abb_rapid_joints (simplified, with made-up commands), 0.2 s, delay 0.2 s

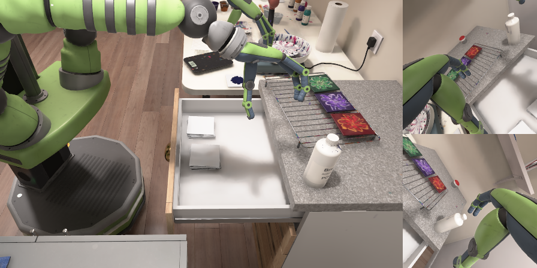R joints -8 36 13 70 -54 30 1, 846 -142 364, 43 -25 -87, 80 55 25, 99, tips 15 -16 143, 23 98 144, 6 98 144. L joints -43 29 -36 81 -13 42 16, 715 141 343, 0 0 -100, -100 0 0, 118, tips 15 27 141, 23 -110 144, 6 -110 144. Torso joints 298. Camera 842 -688 766, -21 69 -69, 95 30 2
T_ROB_R: MoveAbsJ [-8.0,35.6,13.4,70.0,-53.7,29.7,1.1], v10, fine, tool0;
T_ROB_R: g_MoveTo 98.9;
T_ROB_R: Set_thumb [15.5,-15.8,142.8];
T_ROB_R: Set_index [23.1,98.0,143.8];
T_ROB_R: Set_middle [6.1,98.3,143.8];
T_ROB_L: MoveAbsJ [-42.7,29.4,-35.8,81.0,-12.8,41.9,15.8], v10, fine, tool0;
T_ROB_L: g_MoveTo 118.1;
T_ROB_L: Set_thumb [15.1,27.5,140.9];
T_ROB_L: Set_index [23.2,-110.2,143.8];
T_ROB_L: Set_middle [6.1,-110.3,143.7];
Set_torso [297.9];

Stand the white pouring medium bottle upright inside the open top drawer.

T_ROB_R: MoveAbsJ [-6.2,52.6,21.2,47.0,-52.4,29.3,-20.3], v500, fine, tool0;
T_ROB_R: g_MoveTo 99.3;
T_ROB_R: Set_thumb [15.4,-15.9,142.7];
T_ROB_R: Set_index [23.2,98.1,143.8];
T_ROB_R: Set_middle [6.1,98.1,143.7];
T_ROB_L: MoveAbsJ [-42.7,29.3,-35.8,81.0,-12.8,42.0,15.8], v10, fine, tool0;
